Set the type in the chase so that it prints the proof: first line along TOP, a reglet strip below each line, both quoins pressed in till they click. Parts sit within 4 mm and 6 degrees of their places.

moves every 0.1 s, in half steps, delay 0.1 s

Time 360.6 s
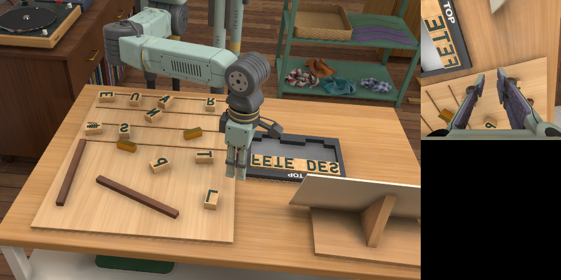C540 R517661413501600500467500406025e448615470

R379496470502510501500
R381498471502510501500
R382498473499512502500
R385500472499512502500
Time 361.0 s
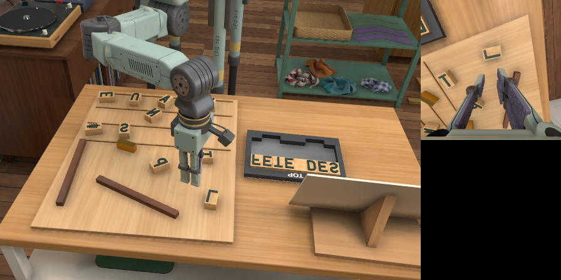C540 R492660406501600500460501408025e434615475

R400500477502510501500
R427500481502506501500
R451502488499504502500
R477510494
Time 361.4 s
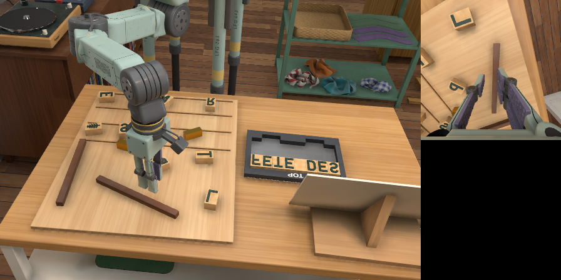C540 R471660401500600501453501412025e427615478

R493518499
R500518500
R500512500
R500506500
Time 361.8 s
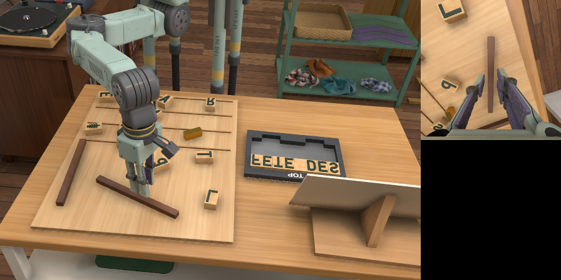C540 R468663401500600500453500412025e425616479

hold
hold
hold
R502518501
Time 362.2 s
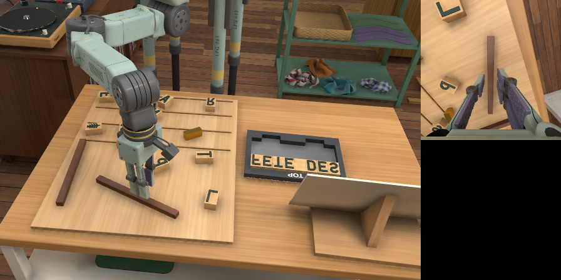C540 R467664401500600500453500412025e425617479

R502536501
R500546500
R500540500
R500530500
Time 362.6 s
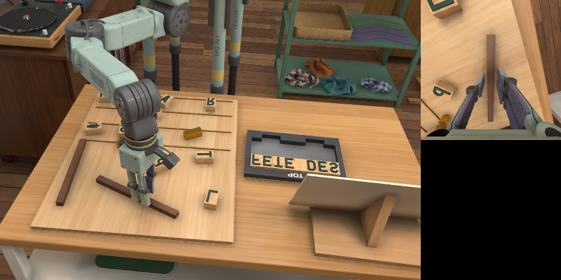C540 R468671401500600500453500412025e424620479

R500520500500500500484
hold
hold
R500500500
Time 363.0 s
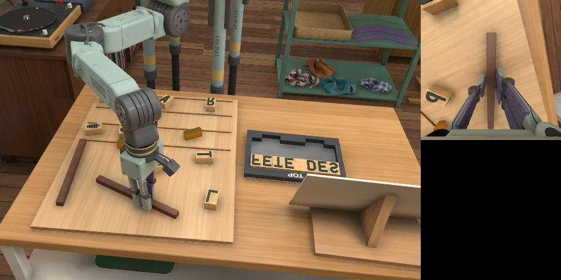C540 R468674401500600500453500412016e423622479

hold
hold
hold
hold
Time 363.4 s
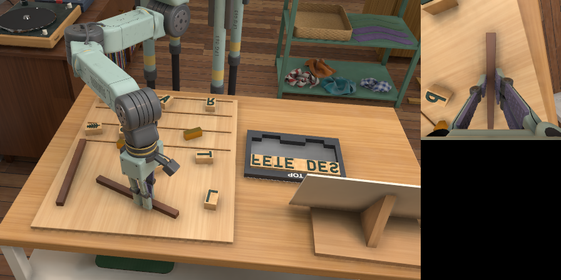C540 R468674401500600500453500412015e423622479

R500496500
R500480500
R500462500
R500450500
R503450500
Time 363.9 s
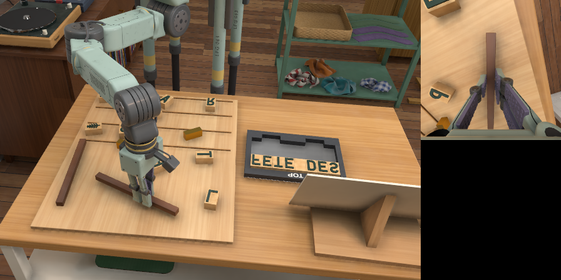C540 R468672401500600500452500412015e424620479

R516462506
R533474514500496500500
R561484527500492500500
R583490535500492500500
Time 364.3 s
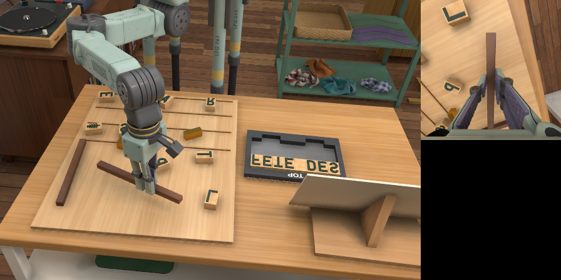C540 R471662402500600500453500411015e425616479

R600492542502490501500
R611490548503488500500
R614490550501486498500e542498480
R615492549501486498500e544504482
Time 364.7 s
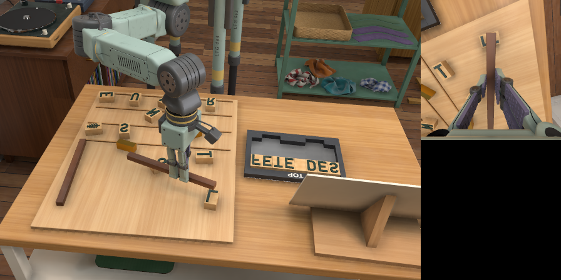C540 R491660410499600500460500408015e431614476

R614496548501488498500
R615498549500488500500
R614500548500488500500
R615502549500486500500
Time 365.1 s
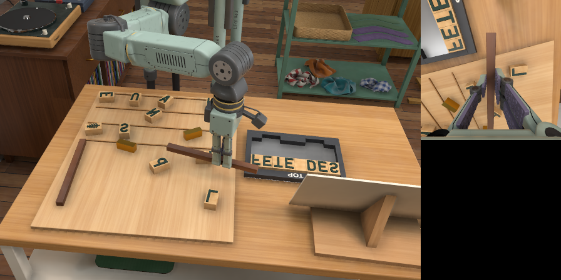C540 R514659421499600500469500405015e442614472

R614504548501488498500
R615506549500488497500
R613508549498488499500
R613508549500486500500
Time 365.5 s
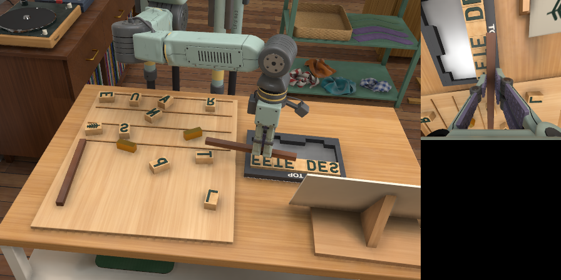C540 R538660431500600500477500403015e458613469

R605508546500488500500
R595510539500490500500
R573516532498492499500
R546522520500494497500
